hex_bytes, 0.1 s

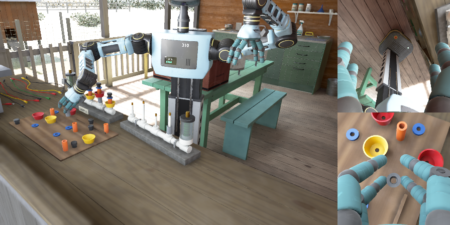R -501 504 1185, -63 76 19, 28 -1 96, 17, tips 18 -17 131, 19 17 131, -19 18 132, -19 -18 131. L 310 210 1018, 0 100 0, -93 0 -38, 112, tips 19 66 131, 19 -66 131, -19 -66 131, -19 66 131. Base. Camera 1465, 1 40 92, 100 -3 0

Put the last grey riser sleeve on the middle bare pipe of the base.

7D67DA7A5858801798D83800800800800800800800800800800800800800800800800800800000800800800800800800800800800800800800800800800
